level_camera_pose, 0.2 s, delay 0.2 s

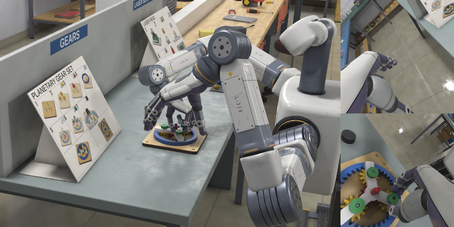R 68 767 1796, -1 100 -1, 99 1 12, 25, tips 15 27 125, 24 67 125, 7 67 125, -10 40 66, -21 40 59. L 39 489 1158, 0 100 0, 96 0 -27, 96, tips 15 12 123, 21 -106 124, 4 -106 125, -13 -107 122, -28 -104 102. Camera 828, 2 37 93, 100 -5 0
R517692699499600499599501512025t500500500i500500500m500500500r500500500l500500500 L510622539500600500596500473096t500500500i500500500m500500500r500500500l500500500

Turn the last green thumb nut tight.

R517693699500600500553500585025i500499500l500500501
